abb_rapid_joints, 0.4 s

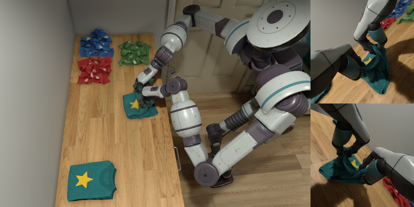R joints 68 69 -53 132 38 -56 41, 623 -233 890, 19 0 -98, 90 41 17, 0, tips 18 44 153, 33 61 153, 4 64 155. L joints 69 17 -60 123 11 -94 44, 613 -129 894, 19 0 -98, -90 41 -18, 0, tips 22 -44 154, 31 -63 155, 7 -60 152. Torso joints 425. Base. Camera 801 720 2019, -17 -59 -79, -98 20 5
T_ROB_R: MoveAbsJ [67.6,69.5,-53.3,131.9,38.1,-55.7,40.8], vmax, fine, tool0;
T_ROB_R: g_MoveTo 0.0;
T_ROB_R: Set_thumb [18.0,44.3,152.8];
T_ROB_R: Set_index [32.5,61.3,152.6];
T_ROB_R: Set_middle [4.3,63.8,155.1];
T_ROB_L: MoveAbsJ [69.3,16.8,-59.8,123.0,11.0,-93.6,43.8], vmax, fine, tool0;
T_ROB_L: g_MoveTo 0.0;
T_ROB_L: Set_thumb [22.1,-43.9,154.1];
T_ROB_L: Set_index [31.0,-62.6,155.0];
T_ROB_L: Set_middle [6.6,-59.7,152.3];
Set_torso [425.2];
Set_base [0.0,0.0,0.0];

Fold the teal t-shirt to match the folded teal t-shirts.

T_ROB_R: MoveAbsJ [70.4,68.6,-52.2,131.0,41.9,-57.7,38.7], vmax, fine, tool0;
T_ROB_R: Set_thumb [25.8,80.0,138.0];
T_ROB_R: Set_index [28.9,43.4,144.0];
T_ROB_R: Set_middle [7.3,48.8,148.1];
T_ROB_L: MoveAbsJ [71.3,15.8,-57.9,122.2,13.2,-94.9,42.5], vmax, fine, tool0;
T_ROB_L: Set_thumb [25.8,-82.2,137.4];
T_ROB_L: Set_index [27.6,-36.8,143.5];
T_ROB_L: Set_middle [6.6,-53.8,149.0];
